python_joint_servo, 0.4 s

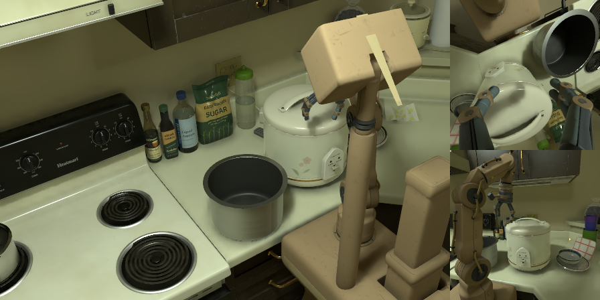R joints 23 -2 63 -52 157 -154, 266 -27 329, 13 21 -97, 32 91 24, 76, tips 0 -47 122, 10 43 123, -10 43 123. Torso joints 465. Camera -679 805 1133, 71 -38 -59, -52 -85 -7
arm.servo_j([0.408, -0.027, 1.092, -0.907, 2.743, -2.692])
arm.gripper.move(0.076)
arm.move_thumb(0.000, -0.047, 0.122)
arm.move_index(0.010, 0.043, 0.123)
arm.move_middle(-0.010, 0.043, 0.123)
torso.move(0.465)

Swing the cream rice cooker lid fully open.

arm.servo_j([0.739, -0.113, 1.247, -0.362, 2.465, -2.227])
arm.gripper.move(0.055)
arm.move_thumb(0.000, -0.036, 0.122)
arm.move_index(0.010, 0.031, 0.123)
arm.move_middle(-0.010, 0.031, 0.123)
